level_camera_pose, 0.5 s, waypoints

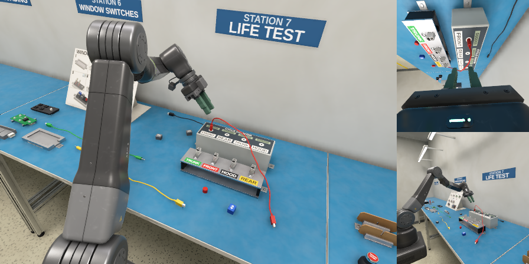R 58 443 788, 59 77 -23, 37 -1 93, 26. Base. Camera 1498, 2 57 82, 100 -4 0
R515611447559577477537499593026 B500500500

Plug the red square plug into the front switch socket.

R529608424545578457569500572026
